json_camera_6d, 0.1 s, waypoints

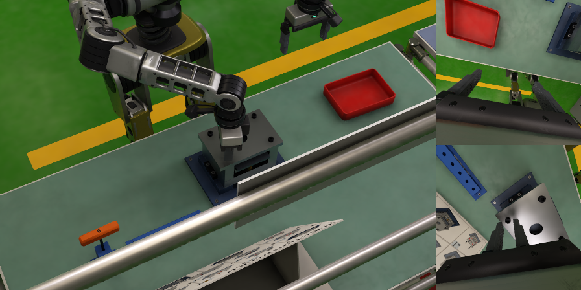R 23 14 1605, -2 60 80, -11 -80 60, 22. L 224 -269 1766, -2 61 80, -89 36 -29, 110. Base. Camera 2374, 2 -60 -80
{"right": {"position": [0.023, 0.014, 1.605], "rotation": [-0.994, 0.073, -0.081, -0.107, -0.797, 0.595], "gripper": 0.022}, "left": {"position": [0.224, -0.269, 1.766], "rotation": [0.460, 0.712, -0.530, -0.888, 0.355, -0.293], "gripper": 0.110}, "base": [0.000, 0.000, 0.000]}

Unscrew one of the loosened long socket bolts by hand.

{"right": {"position": [0.021, 0.023, 1.617], "rotation": [-0.994, 0.074, -0.082, -0.108, -0.797, 0.595], "gripper": 0.022}, "left": {"position": [0.224, -0.269, 1.766], "rotation": [0.470, 0.708, -0.527, -0.883, 0.363, -0.299], "gripper": 0.110}, "base": [0.000, 0.000, 0.001]}
